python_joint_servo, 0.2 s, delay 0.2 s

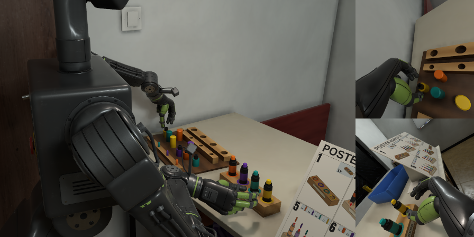R joints 30 -2 -80 87 132 112 -9, 462 20 841, 96 12 -27, 12 -99 0, 32, tips 15 23 124, 23 70 126, 6 71 126, -10 40 66, -21 39 60. L joints 77 87 -99 87 56 -43 60, 437 613 832, 0 0 -100, -77 -64 0, 36, tips 15 -21 125, 23 -72 126, 6 -72 125, -10 -40 66, -21 -39 60. Torso joints 392. Base. Camera -63 -747 1405, 35 87 -36, 93 -37 2
right.servo_j([0.529, -0.028, -1.400, 1.523, 2.298, 1.959, -0.149])
right.gripper.move(0.032)
right.move_thumb(0.015, 0.023, 0.124)
right.move_index(0.023, 0.070, 0.126)
right.move_middle(0.006, 0.071, 0.126)
right.move_ring(-0.010, 0.040, 0.066)
right.move_little(-0.021, 0.039, 0.060)
left.servo_j([1.345, 1.519, -1.730, 1.521, 0.974, -0.754, 1.049])
left.gripper.move(0.036)
left.move_thumb(0.015, -0.021, 0.125)
left.move_index(0.023, -0.072, 0.126)
left.move_middle(0.006, -0.072, 0.125)
left.move_ring(-0.010, -0.040, 0.066)
left.move_little(-0.021, -0.039, 0.060)
torso.move(0.392)
base.move(0.000, 0.000, 0.000)

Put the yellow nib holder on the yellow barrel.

left.servo_j([1.282, 1.482, -1.759, 1.478, 0.926, -0.681, 1.130])
left.gripper.move(0.034)
left.move_thumb(0.015, -0.025, 0.125)
left.move_index(0.023, -0.069, 0.126)
left.move_middle(0.006, -0.070, 0.125)
